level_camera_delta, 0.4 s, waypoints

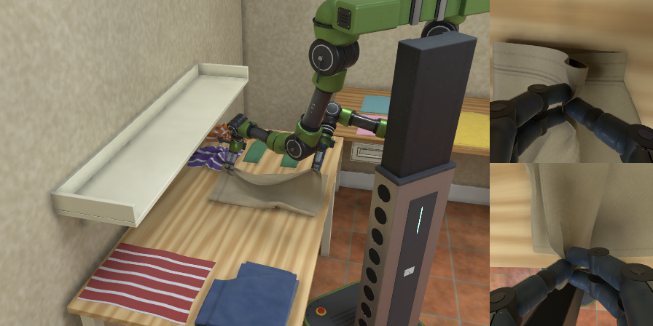R 270 1015 1658, -22 96 -16, 25 21 94, 0, tips 0 -7 143, 12 5 145, -12 4 146. L -89 1085 1788, -27 95 -14, 25 21 95, 0, tips 0 4 140, 12 -9 145, -12 -9 145. Base. Camera 1182, -1 51 86, 100 2 0

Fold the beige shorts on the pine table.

R506512520501500499501t500520489i500483491m500483491 L500505502497500499500t500488494i500515493m500514493 B500500500
